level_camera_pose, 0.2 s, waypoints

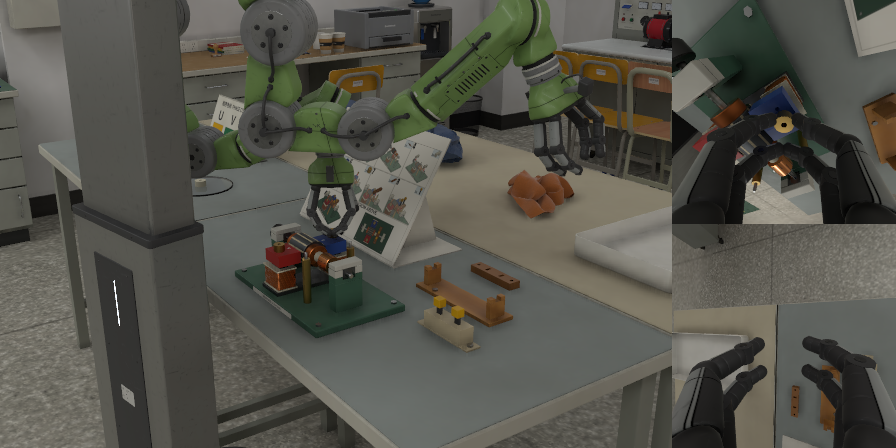R 400 367 1309, 43 90 -8, -78 32 -54, 41, tips 19 -29 147, 18 29 147, -18 29 147, -18 -29 147. L -19 569 1541, 0 98 -18, 100 -1 -3, 14, tips 19 15 146, 18 -15 146, -18 -6 142, -18 5 143. Base. Camera 1488, -1 34 94, 100 2 0
R600592577543590492422532446041t500500500i500500500m500500500r500500500 L495642635500598482600499497014t500500500i500500500m500500500r500500500 B500500500

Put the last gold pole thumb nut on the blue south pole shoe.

Rt500501500 L494642636492598484587499450000t500487495i500519492m500508496r500491496
